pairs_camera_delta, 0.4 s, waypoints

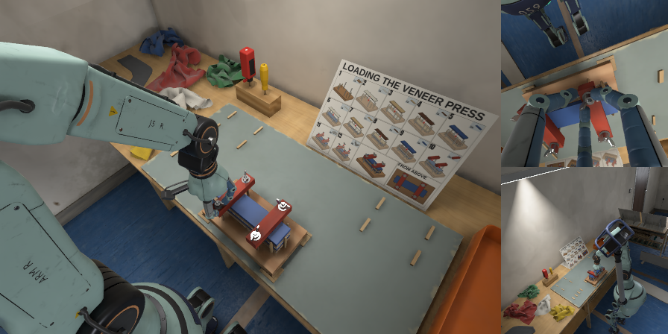R -86 94 678, 8 61 79, 6 -79 61, 25, tips 0 -20 147, 17 9 146, -18 11 147. Base. Camera 741, -7 -61 -79

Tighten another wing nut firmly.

position x=-8 y=-3 z=+4 rotation rx=+3.8 ry=+32.5 rz=+42.2 grip=-2 thumb thumb_x=+0 thumb_y=+0 thumb_z=+0 index index_x=-2 index_y=+6 index_z=+0 middle middle_x=+3 middle_y=-5 middle_z=-2 | base forward=+0 left=+0 turn_left=+0.0
